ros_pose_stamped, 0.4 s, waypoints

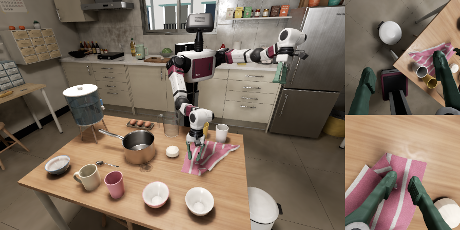R 572 -377 76, 19 -19 -96, -71 -70 -1, 22. L 617 95 400, 23 -24 -94, 22 -93 29, 100. Camera 1087 -750 687, -77 39 -50, 47 88 -3
right_pose: {position: {x: 0.5720, y: -0.3766, z: 0.0763}, orientation: {x: 0.913, y: -0.384, z: 0.127, w: 0.051}}
right_gripper: {position: 0.0220}
left_pose: {position: {x: 0.6169, y: 0.0951, z: 0.4004}, orientation: {x: 0.978, y: 0.127, z: 0.100, w: 0.134}}
left_gripper: {position: 0.1000}

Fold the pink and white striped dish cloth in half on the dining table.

right_pose: {position: {x: 0.5683, y: -0.4059, z: 0.0506}, orientation: {x: 0.912, y: -0.377, z: 0.149, w: 0.064}}
left_pose: {position: {x: 0.6170, y: 0.0953, z: 0.4003}, orientation: {x: 0.978, y: 0.127, z: 0.100, w: 0.134}}
